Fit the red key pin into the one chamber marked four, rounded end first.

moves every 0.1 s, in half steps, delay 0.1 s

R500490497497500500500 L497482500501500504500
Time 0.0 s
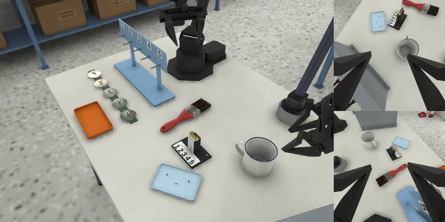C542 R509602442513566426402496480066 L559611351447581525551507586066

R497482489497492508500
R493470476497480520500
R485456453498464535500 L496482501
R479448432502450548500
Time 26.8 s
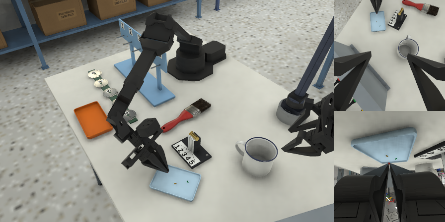C542 R491656363569557455552504585002 L559611351448582525551507586066

R532404516495486541500
R546408531498480555500
R554414542500474566500
R558424549500470575500
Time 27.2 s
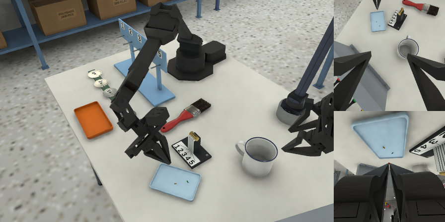C542 R494648366561568459545512588002 L559611351448582525551507586066

R557432553500468578500
R556438555497466578500
R553442555496464576500
R551446553494460575500
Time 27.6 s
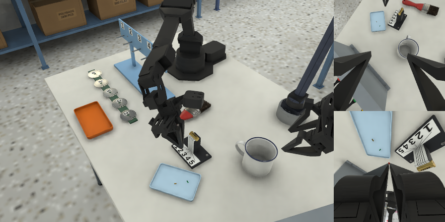C542 R503643374535589471522522595002 L559611351448582525551507586066

R551450553493458573500
R550452552490456571500
R547456549489454569500
R544460546487452568500
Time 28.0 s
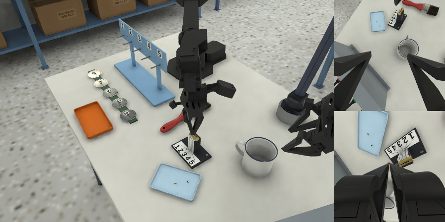C542 R511640384504597476490524596002 L559611351448582525551507586066

R543464542486448566500
R537466536487450562500
R532470527486452555500
R519484517491462545500
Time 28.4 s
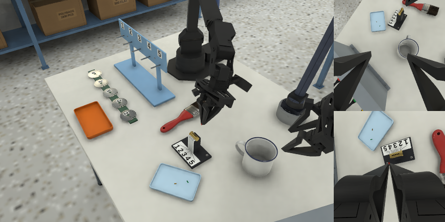C542 R518638391476592470456517588002 L559611351448582525551507586066

R506508506497472534500
R492518494500486523500
R482516484501496513500
R479512481500502506500
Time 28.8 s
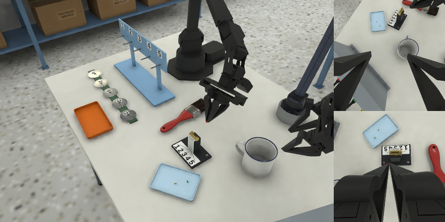C542 R520640393463586464439507579002 L559611351448582525551507586066

R482500481
R485490481
R490486481494502500500
hold
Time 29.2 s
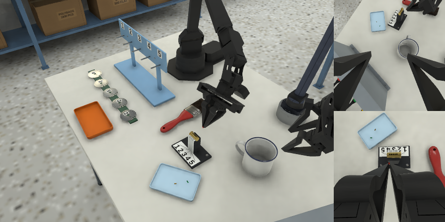C542 R518644392461586466439503579002 L559611351448582525551507586066

hold
R496482487
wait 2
R485486487494504500500
R475490485497508500500
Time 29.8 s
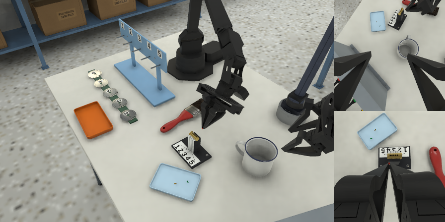C542 R518644392461586466439503579002 L559611351448582525551507586066

R469496482
R472498480497508500500
R481498480497506500500
R486496480
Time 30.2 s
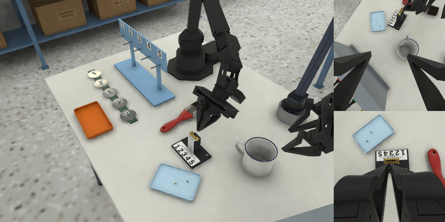C542 R514646391459586469442502581002 L559611351448582525551507586066

R490492481
R490490484494504500500
R490486484
R492484486494502500500
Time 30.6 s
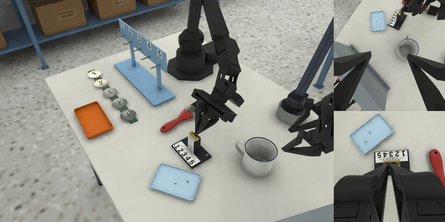C542 R513648390459586470443501582002 L559611351448582525551507586066

hold
hold
R496482487
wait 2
R499482487
R499484487
R500486486
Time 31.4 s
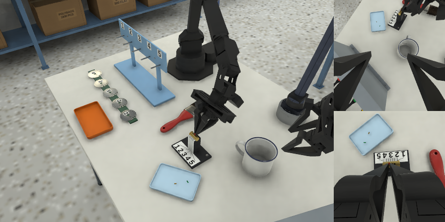C542 R512648390458586471444501583002 L559611351448582525551507586066

R500486486496500501500
hold
hold
hold
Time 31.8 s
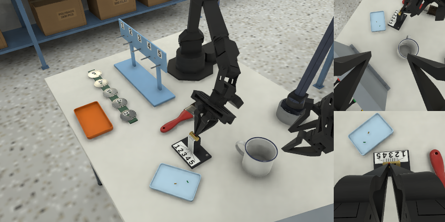C542 R512649390458586471444500583002 L558611351448582525551507586066

R503478489
R506476489493498498500
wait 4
R507476490
hold
R507476490494498500500
hold
R507476490
hold
hold
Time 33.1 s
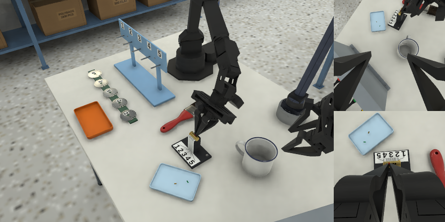C542 R512649390458586471444500583002 L558611351448582525551507586066

R507474487
hold
R509472486493498498500
hold
hold
hold
R502474487
R497474486492500500500
hold
hold
R496474487
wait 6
R495474489
hold
hold
hold
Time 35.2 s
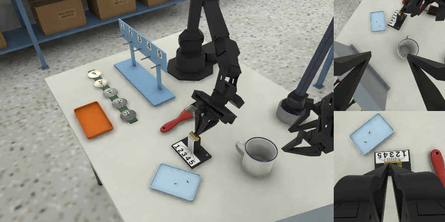C542 R513648389458586471443501582002 L558611351448582525551507586066

hold
R495474489
hold
hold
R497474489
hold
hold
hold
hold
R499474490
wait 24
R499476493494500500500
R497478494
hold
R499480496
hold
hold
hold
hold
hold
hold
hold
R497480497
R497482497497500500500
R499482499
hold
R497482497
hold
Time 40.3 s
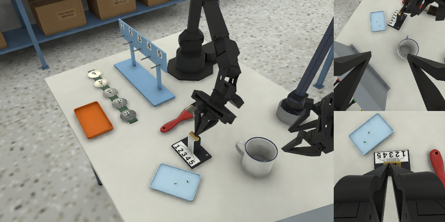C542 R512649390458586471444500583002 L558611351448582525551507586066

hold
R499486496
R499488496497500500500
R497490494
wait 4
R499490496
hold
R499492496
hold
hold
hold
R499490496
R499492496
hold
hold
R499492496499500501500
R499494496
hold
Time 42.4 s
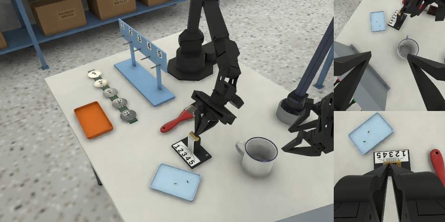C542 R512649390458586471443500582002 L558611351448582525551507586066

hold
R497494494
hold
hold
R502480493494500500500
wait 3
R502480493494500500510
R502480493494500500507
hold
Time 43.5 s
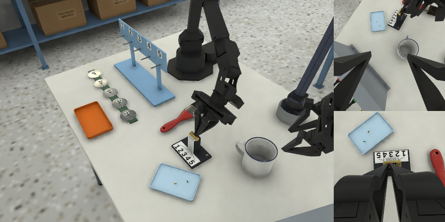C542 R512649390458586471443500582006 L558611351448582525551507586066

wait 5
R500464492492500500500
R500446492487502498500
R503428492487500498500
R510412493487500498532
